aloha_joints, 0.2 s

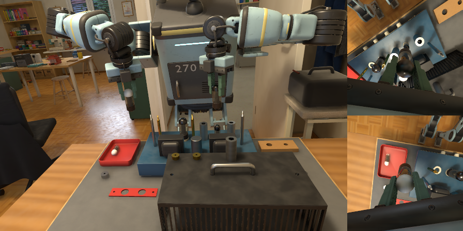R joints 148 48 -116 119 118 -90 40, 381 -241 449, -24 -9 -97, -39 92 1, 31. L joints 121 26 -83 124 99 -95 53, 354 67 437, 0 1 -100, 71 70 1, 31. Torso joints 413. Base. Camera 1102 21 691, -90 -14 -41, -11 99 -9
[2.117, 0.457, -1.454, 2.168, 1.731, -1.664, 0.932, 0.28, 2.583, 0.839, -2.030, 2.074, 2.061, -1.574, 0.703, 0.28, 0.413, 0.000, 0.000, 0.000]

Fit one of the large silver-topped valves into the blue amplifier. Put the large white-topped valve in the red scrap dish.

[2.138, 0.292, -1.455, 2.040, 1.736, -1.658, 0.969, 0.19, 2.461, 0.792, -2.124, 1.909, 2.135, -1.647, 0.700, 0.00, 0.413, 0.000, 0.000, 0.000]
